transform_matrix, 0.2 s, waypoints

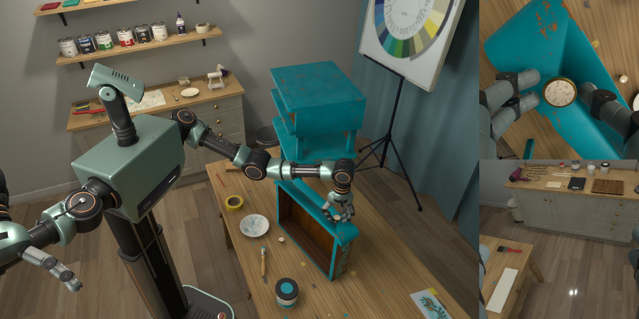R 365 -518 861, 77 -39 -50, -47 -88 -4, 126, tips 0 -75 146, 12 74 147, -12 74 147. L 669 323 335, 0 0 -100, -94 -35 0, 35, tips 0 26 145, 12 -25 147, -12 -26 146. Camera 809 -561 1324, -41 67 -62, 88 47 -9
right matrix: 0.425 -0.469 0.774 0.365 -0.266 -0.882 -0.389 -0.518 0.865 -0.041 -0.499 0.861; gripper: 0.126; thumb: 0.000 -0.075 0.146; index: 0.012 0.074 0.147; middle: -0.012 0.074 0.147
left matrix: 0.347 -0.938 0.000 0.669 -0.938 -0.347 -0.004 0.323 0.003 0.001 -1.000 0.335; gripper: 0.035; thumb: 0.000 0.026 0.145; index: 0.012 -0.025 0.147; middle: -0.012 -0.026 0.146

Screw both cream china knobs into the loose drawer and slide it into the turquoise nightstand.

right matrix: 0.424 -0.469 0.775 0.365 -0.266 -0.882 -0.389 -0.517 0.866 -0.041 -0.498 0.861
left matrix: 0.950 -0.313 -0.001 0.669 -0.313 -0.950 -0.001 0.323 0.000 0.001 -1.000 0.335; thumb: 0.000 0.025 0.145; index: 0.012 -0.025 0.146; middle: -0.012 -0.025 0.146
